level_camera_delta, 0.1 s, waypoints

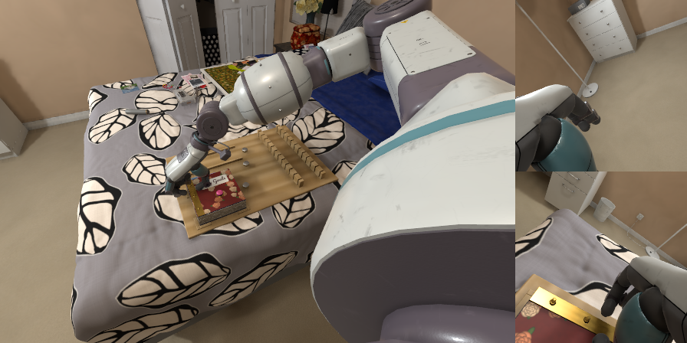R -207 554 467, 3 100 5, -93 5 -35, 14, tips 24 33 133, 27 81 135, 8 54 87. L -712 224 -61, 0 100 0, 87 0 -50, 119, tips 22 14 152, 30 -130 154, 6 -130 154. Base. Head -60 45. Camera 1298, 0 71 71, 100 0 0

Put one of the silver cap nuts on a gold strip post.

R500498500500500500501t500500500i500502500m500500505 L500501499 B500499500 E501500
